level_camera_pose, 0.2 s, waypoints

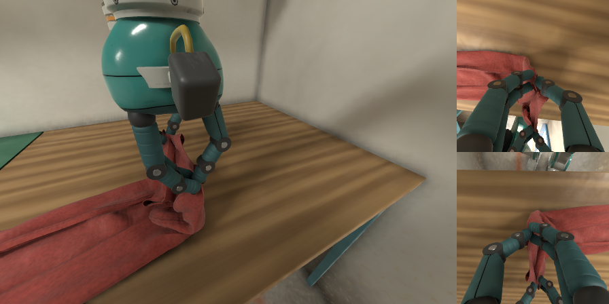R -46 132 138, 0 100 0, -87 0 -49, 0, tips 0 -10 145, 12 1 146, -12 2 146. L -123 133 259, 0 100 0, 85 0 53, 0, tips 0 11 146, 12 -7 147, -12 -6 147. Base. Head -6 34. Camera 256, 0 57 82, 100 0 0
R488533285500600500413500451000t500500500i500500500m500500500 L469533315500600500585500553000t500500500i500500500m500500500 B500500500 E500500

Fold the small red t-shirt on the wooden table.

R486530282497600499411497454000t500526485i500478487m500480489 L467531312497600498584504554000t500470482i500523487m500521488
